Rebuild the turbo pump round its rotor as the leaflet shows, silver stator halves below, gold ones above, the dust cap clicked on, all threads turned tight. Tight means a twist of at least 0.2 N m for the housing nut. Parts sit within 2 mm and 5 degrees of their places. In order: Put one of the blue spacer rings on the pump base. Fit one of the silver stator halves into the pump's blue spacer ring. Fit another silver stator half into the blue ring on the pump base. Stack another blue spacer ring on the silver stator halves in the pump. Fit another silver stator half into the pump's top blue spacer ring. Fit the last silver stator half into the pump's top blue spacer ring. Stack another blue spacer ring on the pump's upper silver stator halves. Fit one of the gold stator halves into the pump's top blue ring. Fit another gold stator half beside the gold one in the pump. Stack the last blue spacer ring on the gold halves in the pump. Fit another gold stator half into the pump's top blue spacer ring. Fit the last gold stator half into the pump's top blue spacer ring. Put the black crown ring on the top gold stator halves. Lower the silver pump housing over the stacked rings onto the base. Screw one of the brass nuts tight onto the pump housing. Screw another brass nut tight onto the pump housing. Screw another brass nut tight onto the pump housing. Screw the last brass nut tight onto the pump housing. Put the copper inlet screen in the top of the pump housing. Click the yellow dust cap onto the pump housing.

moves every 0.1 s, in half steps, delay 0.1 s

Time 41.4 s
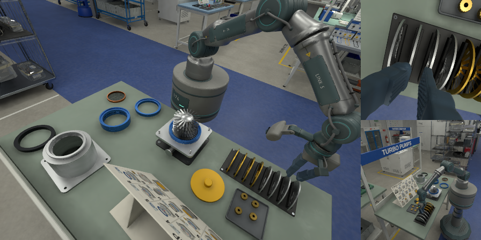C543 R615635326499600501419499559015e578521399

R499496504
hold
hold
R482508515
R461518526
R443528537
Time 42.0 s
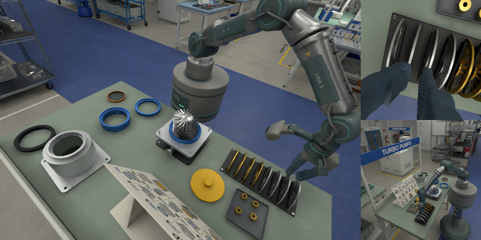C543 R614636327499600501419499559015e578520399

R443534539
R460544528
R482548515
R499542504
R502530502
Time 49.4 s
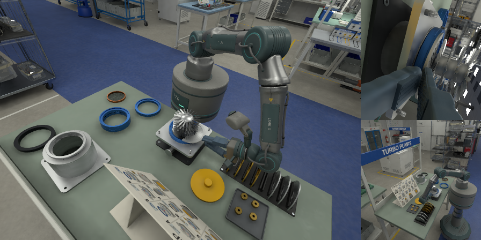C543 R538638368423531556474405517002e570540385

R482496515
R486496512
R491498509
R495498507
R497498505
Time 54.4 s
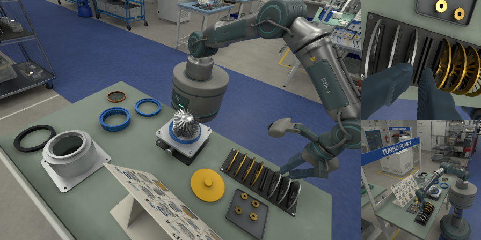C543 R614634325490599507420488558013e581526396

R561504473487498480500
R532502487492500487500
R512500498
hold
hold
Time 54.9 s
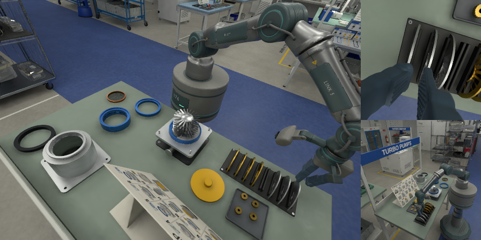C543 R622635321500600501419499558013e582527396

R482508515
R463520526
R447530536
R443538539
R460544528
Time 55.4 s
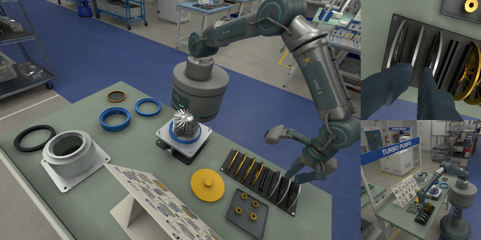C543 R613641327500600501419500558013e578522397

R482546515
R499542504
R502532502
R502514502
R502502502
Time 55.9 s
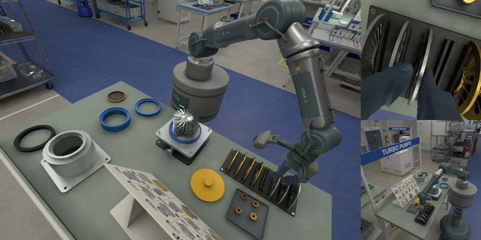C543 R611651328500600501419499558013e578526395

hold
R500496502500500500487
hold
hold
hold
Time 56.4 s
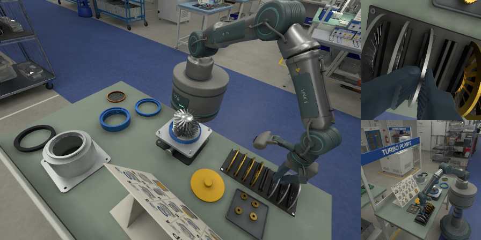C543 R611651328500600501419499558003e578526395

hold
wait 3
R501476504
R501450504
R499420504
R495406507500502500500
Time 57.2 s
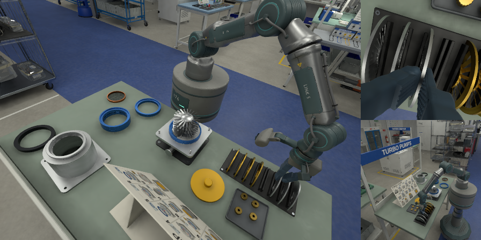C543 R611642328500600501419499558003e577521398

R478400517504510497500
R458404531509520495500
R441412539511528492500
R434420544513534492500
R432426547513536490500
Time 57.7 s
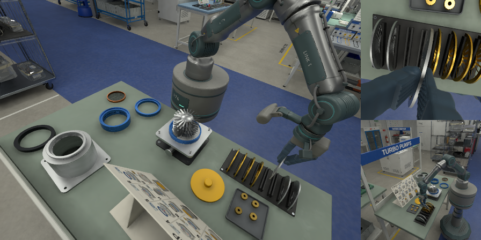C543 R602621334505600505429500570003e569508405

R434428546513536490500
R434428546512536488500
R434430546510536488500
R434436546510536488500
R434444546511536490500
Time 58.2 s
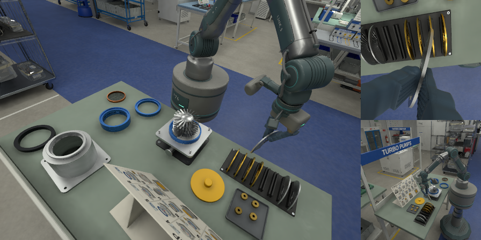C543 R585604345518598511454498589003e555493417

R432452547513536490500
R430460547513536490500
R428470547513534490500
R428478547515534492500
R430488549515534492500
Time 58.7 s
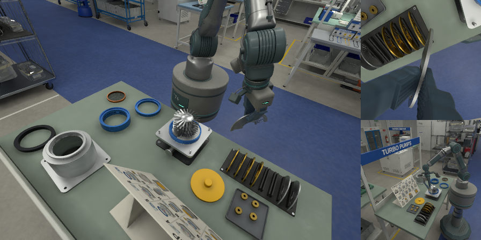C543 R568594357531594513484492598003e543485429

R432494547515534492500
R432496547515534492500
R432496545515534492500
R434498544513534492500
R437498542513536492500
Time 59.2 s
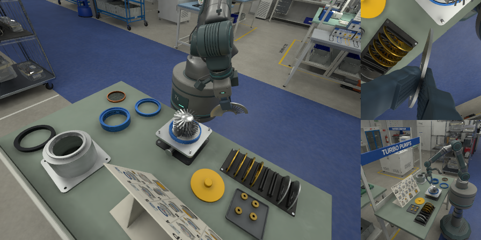C543 R550593368542590513514479597003e534481437

R439496541513536490500
R439496539513534490500
R439496539511534490500
R441498539511536490500
R443496539509536491500
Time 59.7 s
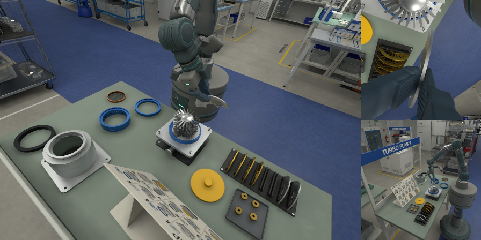C543 R533592378555583506543466584003e526479444

R443496537509536491500
R444496535509534491500
R444498535508534489500
R444498535506536489500
R444498535506536489500
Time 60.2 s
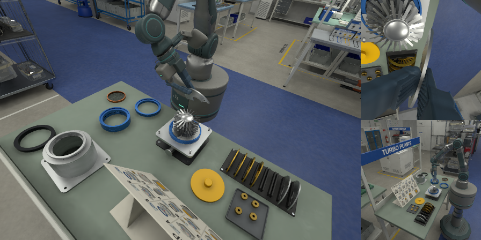C543 R520592386562578494561456566003e521479448

R444496535506536489500
R444498533506536489500
R446500530506536487500
R450504530506534487500
R455510527506534485500
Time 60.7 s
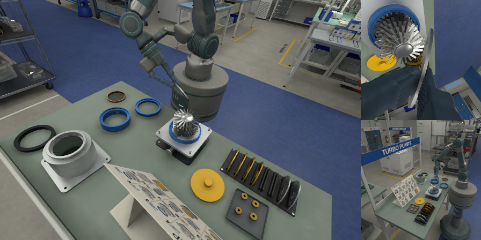C543 R506592394566571477573445541003e515479453

R461518524508532483500
R467526521509530478500
R472532518509526476500
R482540513510524472500
R489546510512522472500
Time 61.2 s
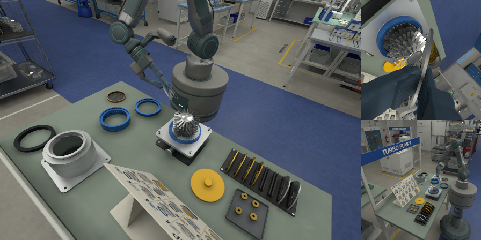C543 R496599400571559462568428515003e499485452

R493550507512522472500
R495552505512520470500
R497554505512520470500
R494556503512520470500
R495558505510522470500
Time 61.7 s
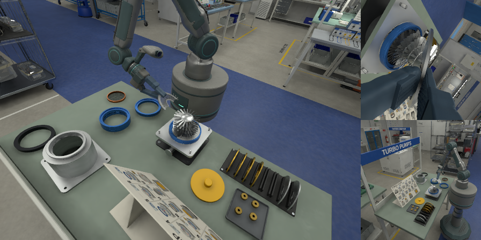C543 R494613401578543454546411496003e478499447

R495558505510522470500
R498560502510520472500
R502558500509518476500
R509554495506512487500
R515544492503506495500
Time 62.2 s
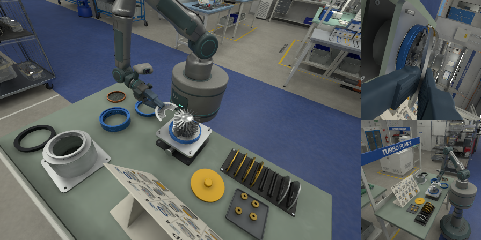C543 R493629401578528444523404484003e461517444

R513526492
hold
hold
hold
hold
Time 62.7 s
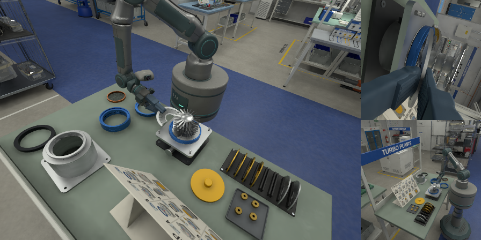C543 R494632400577529444523404483003e460520442

R504498499
R506498497
hold
hold
hold
R513506494497500496500
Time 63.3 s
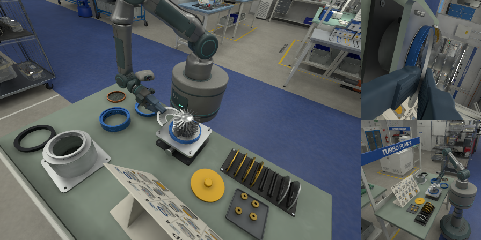C543 R495632399577529444523404483003e460520442

R524514486495500495500
R531516479493500491500
R531510479493500491500
R528506484492500489500
R524504486492500489500
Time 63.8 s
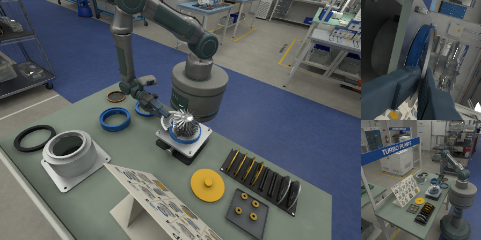C543 R501635395579521443517402488003e458527437

R519504489495500491500
R515502492495500493500
R509500495
hold
hold
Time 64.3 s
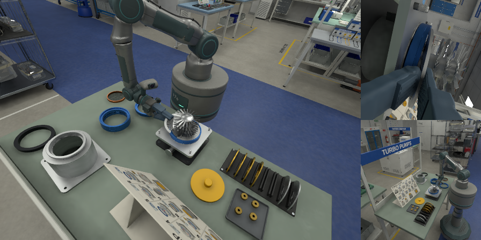C543 R504636393580513442511401492003e456533433

hold
R502498502500500500511
hold
hold
hold
hold
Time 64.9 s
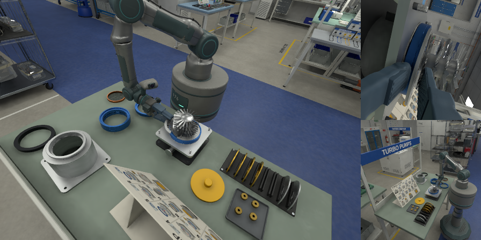C543 R504636393580513442511401493016e456533433

hold
R495498507500500502500
R480496517503500506500
R469498525505500507500
R468502527507500507500
R477510520505500507489
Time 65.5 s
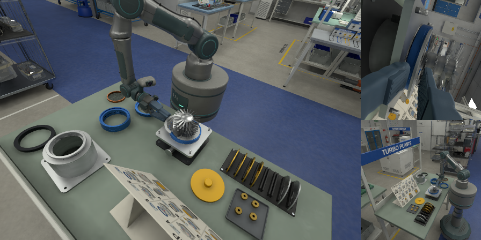C543 R499636397580518442515402490017e455530438

R489512508505500505500
R506510497503500504500
R517504489
R524500486
R526498484
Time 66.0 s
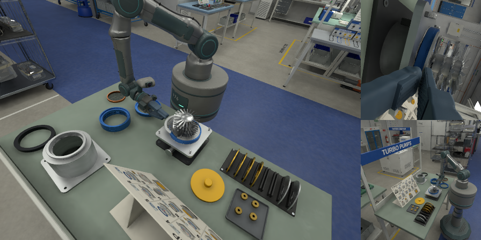C543 R499638396579521443517402488002e456530437

R526498484
R524498484
R522498487
R519498489
R513498492
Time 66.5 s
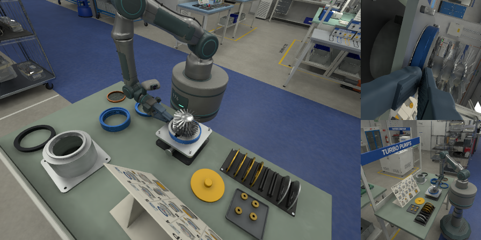C543 R504638393579521443517402488002e458530433

R507498495
R505498495
R506498497
hold
R504498499
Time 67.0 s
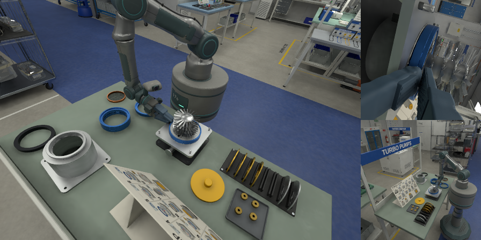C543 R506638392579521443517402488002e459530431

hold
R502498502
R497496507500498500500
R488492512498494498500
R482490515497490496500
R482492517497486492500
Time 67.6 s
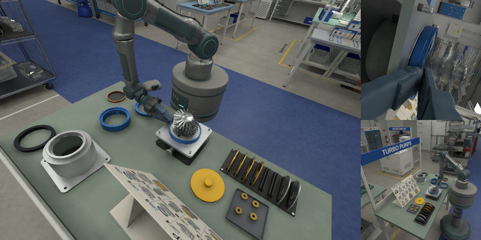C543 R504638393581520444517402489002e458530432

R486494516495482491520
R490496516495484491500
R494496511495488495500
hold
hold
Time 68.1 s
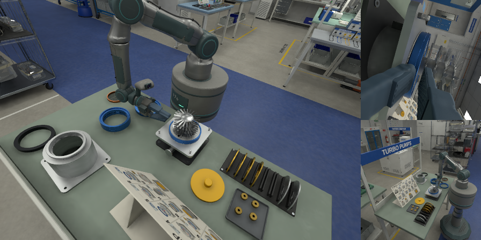C543 R501637396588513454512401494022e456534432

R502498500
hold
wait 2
R499476504
R493454507502500502500
R479448519506498511500
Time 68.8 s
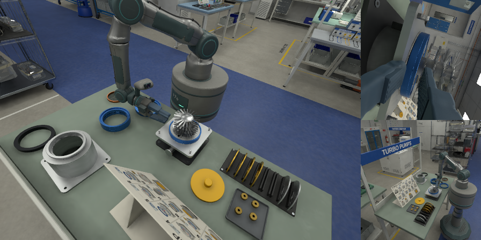C543 R500634397588513454512401494022e457530434

R466462529509498523500
R455486535511498531500
R453508537513498534500
R450520542516498536500
R451522548516498536500
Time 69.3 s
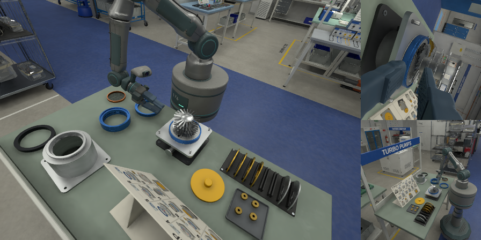C543 R490630405583537458534407485022e464514444

R449524554517500536500
R448524556519502534503
R446524561519504534500
R445524565519504536500
R446526569519502536500
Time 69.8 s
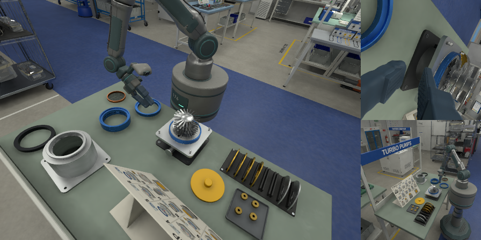C543 R476636419567565464559424471022e468505454

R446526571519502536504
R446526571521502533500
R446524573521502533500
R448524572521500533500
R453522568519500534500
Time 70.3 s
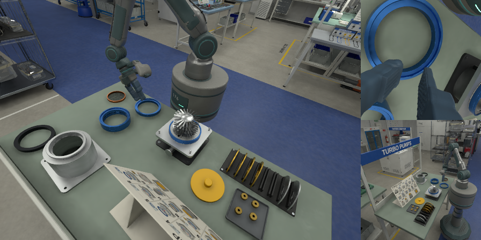C543 R462643437543587476576450459026e472500461

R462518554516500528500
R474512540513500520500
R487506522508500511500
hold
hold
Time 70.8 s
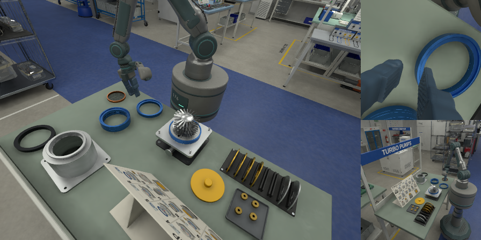C543 R454647448527595485583469454026e474498464

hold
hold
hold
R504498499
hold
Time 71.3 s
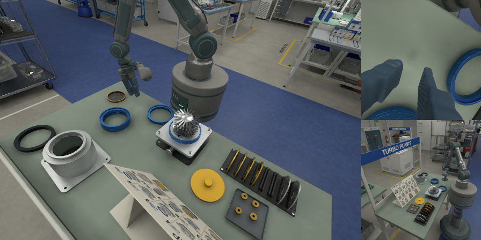C543 R454647448527595485584469454026e474498464

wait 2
R517498491
R532498481500502502500
R552498468
R563496458500502500500
R570496453
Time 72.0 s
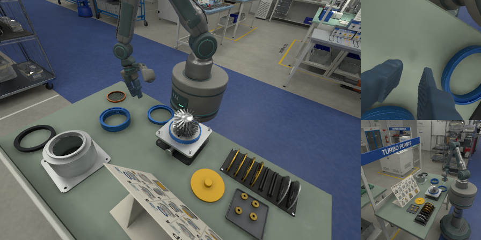C543 R461647443526595486583470454026e477496459

R566498456498498500500
R553498464
R539498476500498500500
R520496487
hold
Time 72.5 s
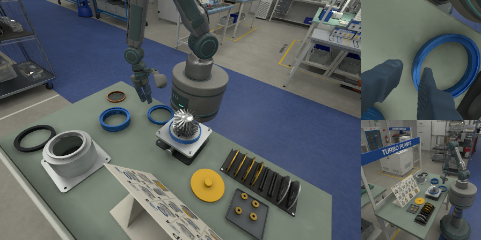C543 R474647434526596486584471454026e482494453

hold
R502498502
R504502499
R510520497
R513540494
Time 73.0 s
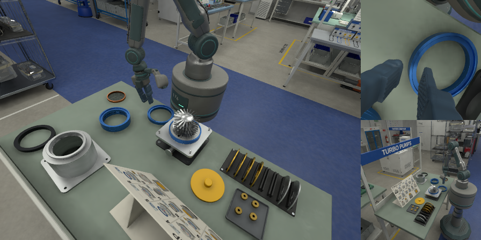C543 R475647434526595486584470454026e481495452

R517554493500502502500
R517556493
R516548496
R510536497
R504518499
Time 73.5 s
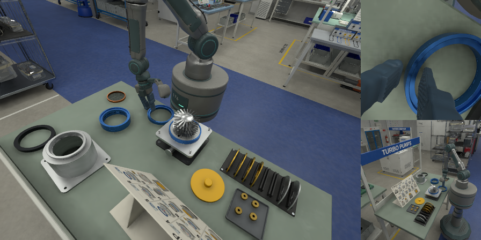C543 R478661432526596486584471454026e472505445

hold
R502502500498500500475
hold
R502502500500500498500
hold
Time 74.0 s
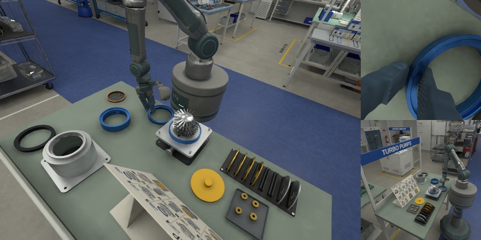C543 R478662432525596486584471454017e471505445

hold
hold
R504480501
R503460504
R494442515500510500500
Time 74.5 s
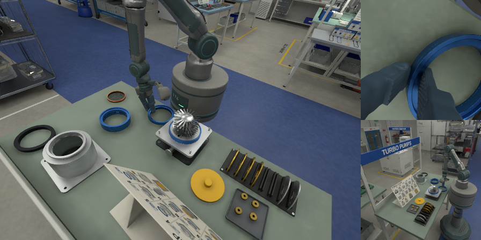C543 R478660432525596486584471454016e474502447

R484442531500522498500
R477462546500532498500
R472486555499536496500
R470498559502538498500
R471500561502540498500
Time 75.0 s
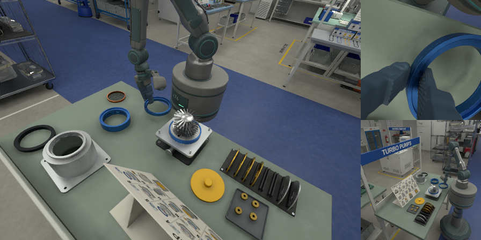C543 R472651442523595480570470436016e476496461

R475498562500540498500
R475498564500540498500
R476498566502538500500
R476500568502538500500
R476500570500538500500
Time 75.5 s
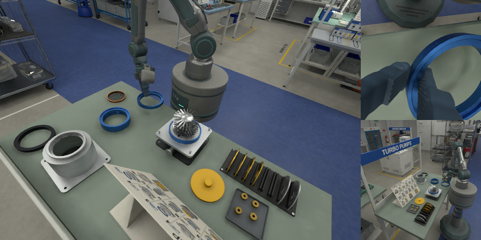C543 R465651458516595474543470415016e474497477

R474500571500540500500
R472498571500540502500
R472500569500538502500
R472504567500536502500
R475514560500532502500
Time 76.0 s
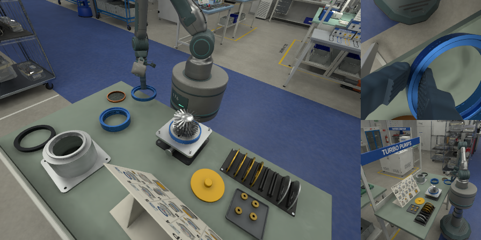C543 R458652477505595470511469405016e475498492

R484528541500522502500
R493538519500510502500
R501526504
R502508500
R504496499500500502500
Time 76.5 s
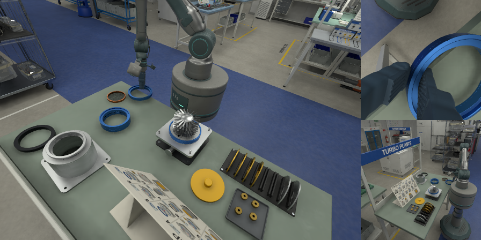C543 R454659484500595470499470405016e470504498

hold
hold
R502502500
R502508502
R502510502
